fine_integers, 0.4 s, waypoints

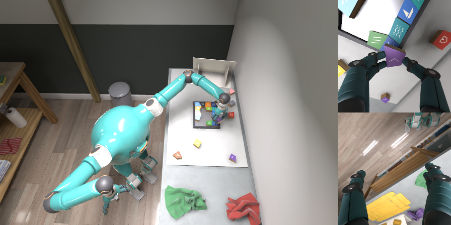R 333 -341 260, 0 0 -100, 0 100 0, 126, tips 0 -75 146, 12 74 147, -12 74 147. L 445 513 94, 1 0 -100, 51 86 1, 31, tips 0 24 145, 12 -25 146, -12 -23 146. Base. Camera 756 -408 1412, -39 46 -80, 78 62 -2
33286,-34081,25995,-8,-31366,-15,12610,0,-7493,14557,1151,7365,14673,-1151,7365,14673,44480,51285,9440,8234,30276,96,3131,0,2441,14464,1152,-2512,14626,-1151,-2289,14567,0,0,0

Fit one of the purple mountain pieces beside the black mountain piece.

33287,-34064,26062,-9,-31422,1,12610,0,-7487,14559,1152,7360,14675,-1151,7360,14675,35160,54639,8866,-1943,31350,7,1683,0,667,13871,1152,-876,14141,-1151,-974,14174,8,-4,0
